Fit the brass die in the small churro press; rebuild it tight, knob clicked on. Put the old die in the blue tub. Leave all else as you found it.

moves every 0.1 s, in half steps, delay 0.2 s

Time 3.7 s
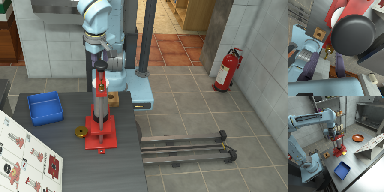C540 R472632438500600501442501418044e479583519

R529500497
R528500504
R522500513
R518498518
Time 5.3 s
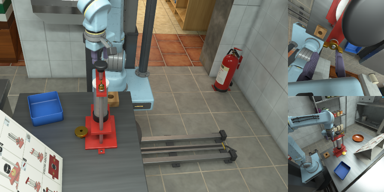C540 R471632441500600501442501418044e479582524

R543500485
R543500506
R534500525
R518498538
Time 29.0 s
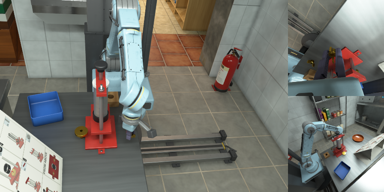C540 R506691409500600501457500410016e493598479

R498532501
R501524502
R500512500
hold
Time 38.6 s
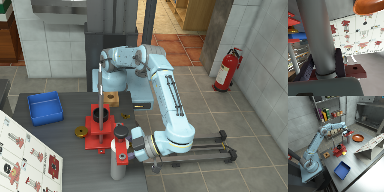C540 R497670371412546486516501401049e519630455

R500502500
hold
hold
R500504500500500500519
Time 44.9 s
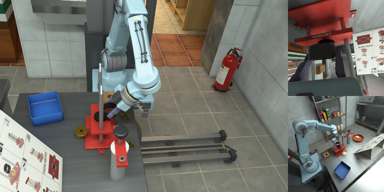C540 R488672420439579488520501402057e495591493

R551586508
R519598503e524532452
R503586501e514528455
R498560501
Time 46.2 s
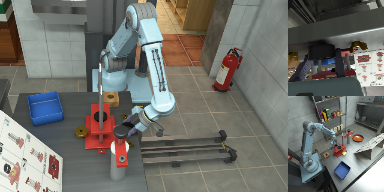C540 R504700422439579488520501402063e508601479

R500498500
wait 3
R499500498500500500492
R500496496
R501480497
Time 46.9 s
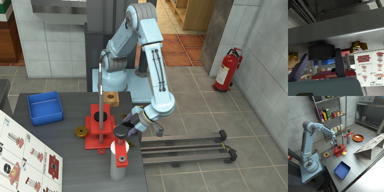C540 R503699422439579488520501402068e508601479

R497458499
R485428500
R470406499
R445408497
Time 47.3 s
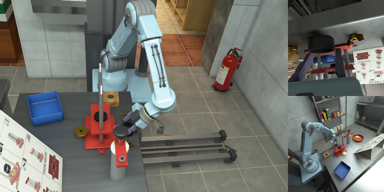C540 R503693421439579488520501402060e507600481

R421424491
R409468487
R412506486
R435522490
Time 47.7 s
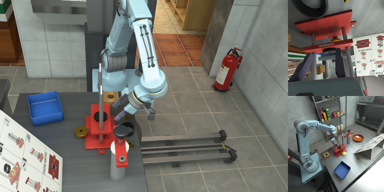C540 R489675420440579488520501402060e498592491

R460518497
R484512502
hold
hold
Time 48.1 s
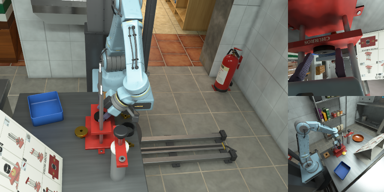C540 R477679419439579488520501402060e494592490

hold
R500500500500500500460
R500500500500500500460
R500500500500500500460
R500500500500500500460
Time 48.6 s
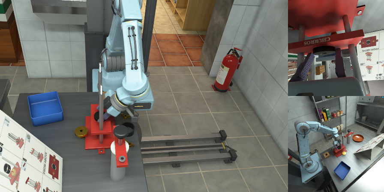C540 R477679419439579488520501402052e493592490

R500500500500500500490
R502500499500500500490
R502500499500500500490
hold
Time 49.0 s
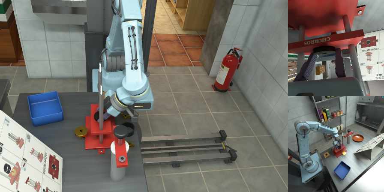C540 R477679419439579488520501402049e493592490

R500500500
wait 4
R500482500
R500462500
R500452500
R503458501
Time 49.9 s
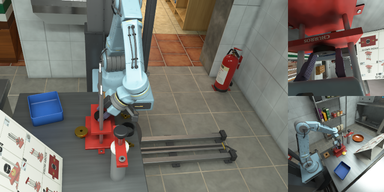C540 R477677419439579488520501402049e493592491

R517474504
R537492511
R561502529
R573502552
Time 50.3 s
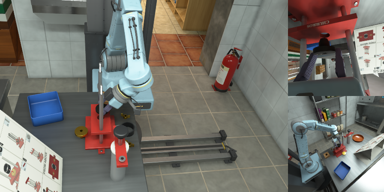C540 R480669420439579488520501402049e493590495

R552500585498498501500
R521500610500496500500
R503498624
R492500624502496499500
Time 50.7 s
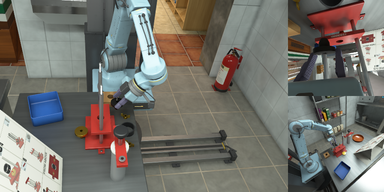C540 R492670433439578487521500402049e495588502

R463500612500496500500
R434498592500496500500
R404498552
R384500517
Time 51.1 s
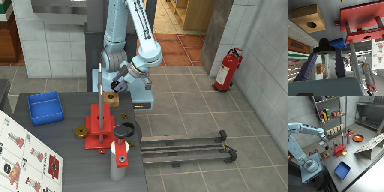C540 R487670458440578484525499403049e486583522

R379500484
R382500466501498502500
R382504453
R384510448500498500500
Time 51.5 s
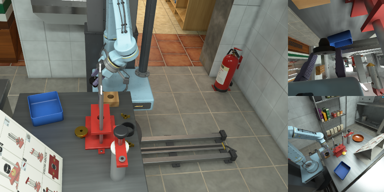C540 R466670461440579484525500403049e478582533

R388518446
R386522449
R394524452
R402522456499498503500
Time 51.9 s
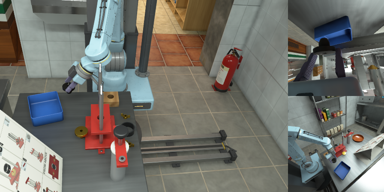C540 R438674449441579484527500404049e479582523

R424518466
R451510481
R475504491500500500500
hold
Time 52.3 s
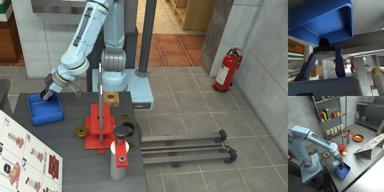C540 R420678442440578483528500404049e478585508

R499498498
hold
R500500500
R500510500
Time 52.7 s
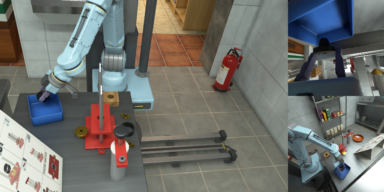C540 R418679441441579483528500404049e477586505

R502524499
R503542497
R502552499
R502548499
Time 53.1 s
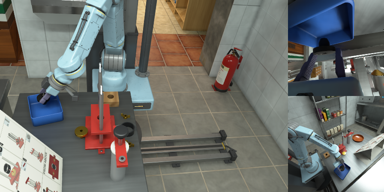C540 R418682440441579483528500404049e477586503

R502536499
R502526499
R500518500503500501500
R501510502
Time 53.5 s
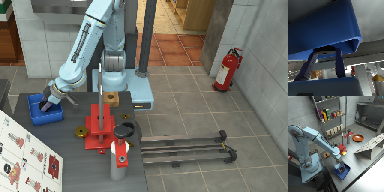C540 R418692440441579483528500404049e478590494

hold
hold
R500504500499500498513
R500502500
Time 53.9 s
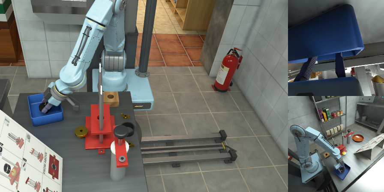C540 R418693440440578483528501404049e479590491

R498500501
hold
hold
hold
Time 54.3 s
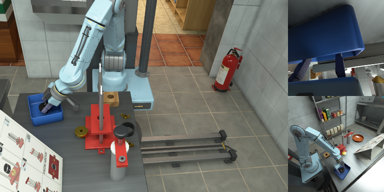C540 R418694440441579483528501404062e479591491

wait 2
R501482497
R504462494
R507446491501500493500e477482550
R512442487504502483500e468482554
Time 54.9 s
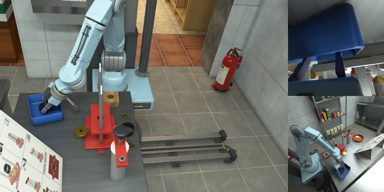C540 R418692440441579483528501404062e479590493

R516454485507502474500e470490538
R526482479509500464500e471500508
R530502473510502455500
R537510468511502448500
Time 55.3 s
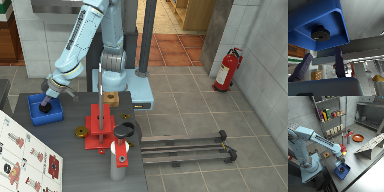C540 R421681437449585486527500404062e473587503

R541510464513502441500
R544508460513502436500
R544506460513502436500
R544504460513502436500
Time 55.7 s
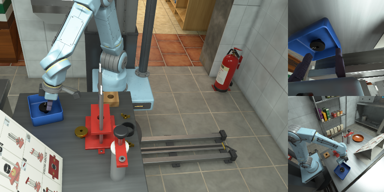C540 R428682431484599495525499403062e466589497

R542504461513502436500
R541504464514504438500
R541502464516504438500e431556448
R541500462516502438500
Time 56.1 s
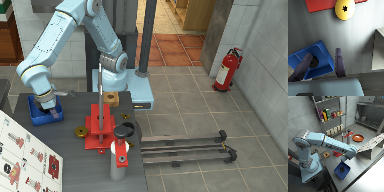C540 R438682422530595504522497402062e454597486

R538500461516502438500
R540504465515504440500
R539514469512504445500
R533526480508502462500
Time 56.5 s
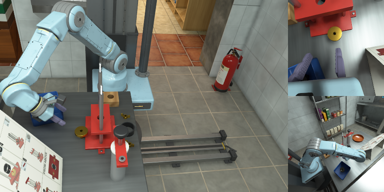C540 R447682414569571512519499402062e440609475

R524534490505500481500
R513526499
hold
R501502502
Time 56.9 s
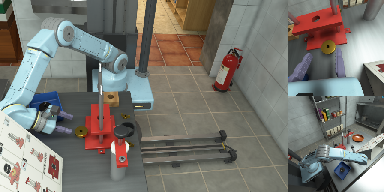C540 R454686409586548515517500401062e433620468

hold
hold
R507508501
R515516505502502499500
R525524509
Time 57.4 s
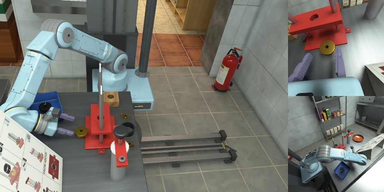C540 R455688410587548515517500401062e433620468

R531528511
R528526510
R519516510
R509508505
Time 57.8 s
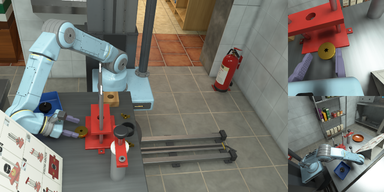C540 R460692411587547515516501401062e435620467

hold
hold
hold
R500500500500500500460
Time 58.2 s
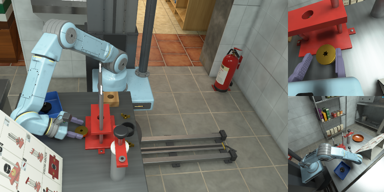C540 R462695412587547515516501401062e436620467

R501500502500500500460
R501500502500500500460
R500500500500500500460
R500500500500500500490
R500500500500500500490
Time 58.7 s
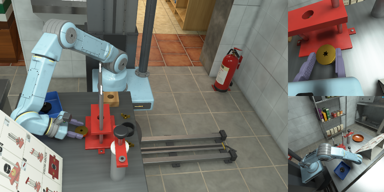C540 R462695413587547515516501401050e436620467

R500500500500500500490
hold
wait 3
R499492498
R499484498
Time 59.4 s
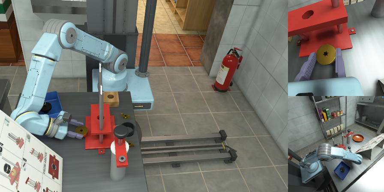C540 R462695413587547515516501401049e436620467

R500480500
R501480502
R500474504
R499466507
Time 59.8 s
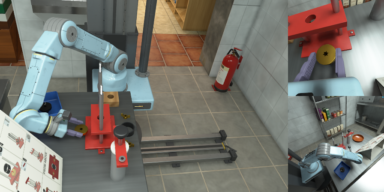C540 R462692412587547514516501401049e436619467

R497446510
R500428515
R519422520
R542428524
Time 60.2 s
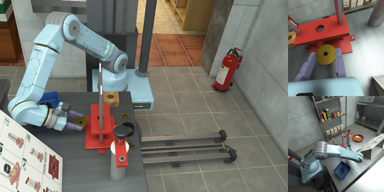C540 R462682414587547514516501401049e438614471

R565458521
R571490516
R562502509
R540502508
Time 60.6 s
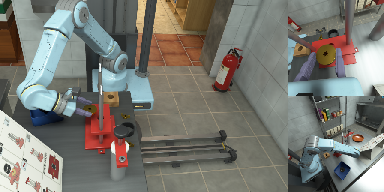C540 R472671419587547514516501401049e445605479

R519500503
hold
hold
hold
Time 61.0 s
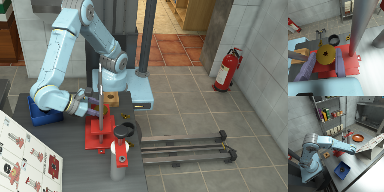C540 R480671420587547514516501401049e450602479

R499512498502498499500
R499524498
R499530498
R498530501502500499500e484514487
R497528499
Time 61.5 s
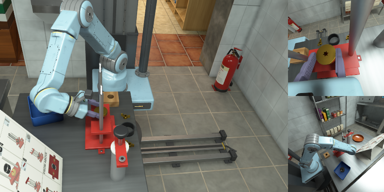C540 R480674419587547516517501401049e449604478

R499520498
hold
R500504500
hold
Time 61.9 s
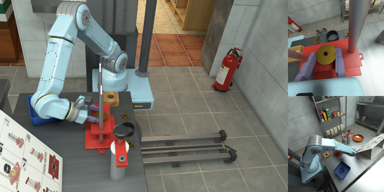C540 R479679420587546516517502401049e447606475

hold
R500504500500500500511
R500502500
R500500500
hold
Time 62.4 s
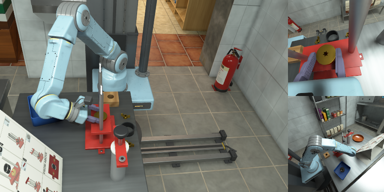C540 R479679420587546516517502401052e447606475

hold
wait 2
R483496494500500500508
R463492489499500503500
R433486495498500505500
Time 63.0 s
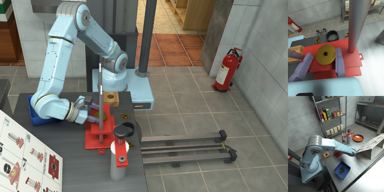C540 R480679420587546516517502401060e447606475

R418480512498500512500
R427482554496500528500
R452488595491498542500
R464490618490498549500
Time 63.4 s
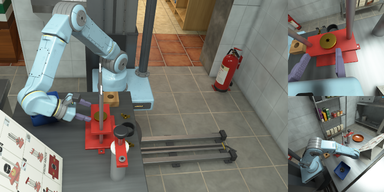C540 R469677419586549516517501401068e443606477

R466494619491498553500
R483494617490498556500
R507494607490498556500
R545498590491500558500
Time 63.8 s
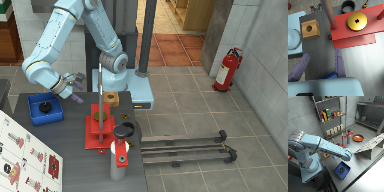C540 R457674442563577512517501402068e455591498

R579502563491500558500
R588504520491498553500
R580506485492498549500
R574508459492498544500
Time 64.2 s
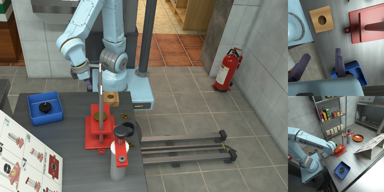C540 R466674460526596505517500402068e477582523

R569510442494500543500
R563508427493500542500
R564508418491500542500
R564508418489500543500
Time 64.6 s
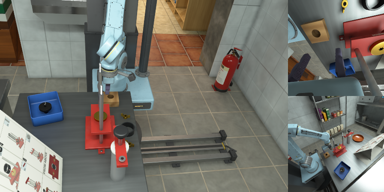C540 R482675453491600500519501402068e481582523

R567510410489500548500
R571510409490500549500e540552365
R567528425491500541500
R555554450494500528500
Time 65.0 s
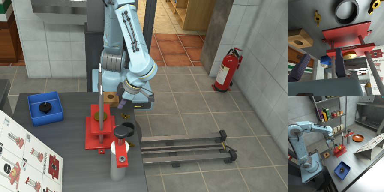C540 R496677435460591493519501402068e483588499

R537560474496500517500
R522552491
R507528501
R501512502
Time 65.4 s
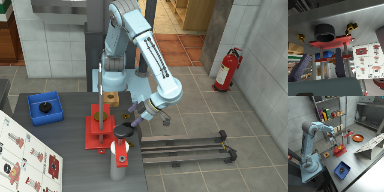C540 R509687422440579489519501402068e493599477

R498502501
hold
hold
R496508500
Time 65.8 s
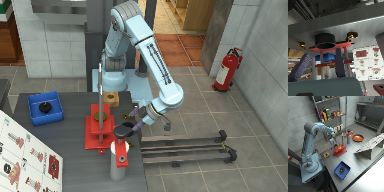C540 R510690423440579489519500402068e495601475

R490518497
R483530494
R478538494501498502500
R477534496
R481522501
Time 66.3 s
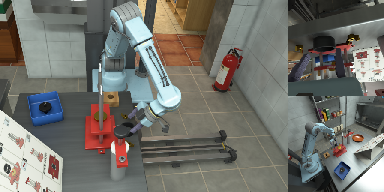C540 R508694422440579488519500402068e494602473

R488510503
hold
hold
R500500500500500500460
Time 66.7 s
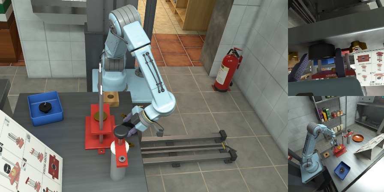C540 R504699422439579488520501402068e493603471

R500500500500500500460
R500500500500500500460
R500500500500500500460
R500500500500500500490
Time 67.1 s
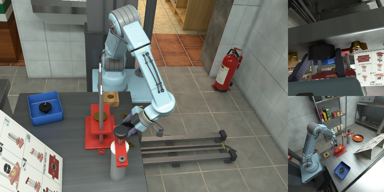C540 R503699422439579488520501402064e493603471

R500500500500500500490
R500500500500500500490
hold
hold
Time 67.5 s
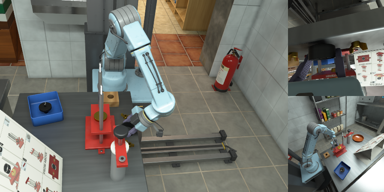C540 R503699422439579488520501402058e493604471

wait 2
R500486500
R500468500
R497446499
R493428499e483472539
R487410499e479466550
